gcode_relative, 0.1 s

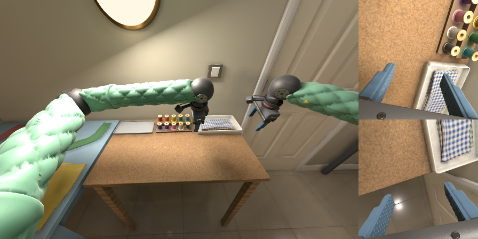R 616 -402 175, 31 0 -95, 95 -1 31, 77. L 620 -104 171, 32 -1 -95, 95 -1 32, 70. Base. Camera 149 -8 532, 81 -3 -58, -4 -100 0

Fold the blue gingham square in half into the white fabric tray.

T1 G91 G1 X-11.1 Y-4.8 Z4.8 A0.1 B2.8 C0.0 S92.0
T2 G91 G1 X-6.3 Y13.0 Z2.7 A0.0 B1.2 C-0.3 S76.2
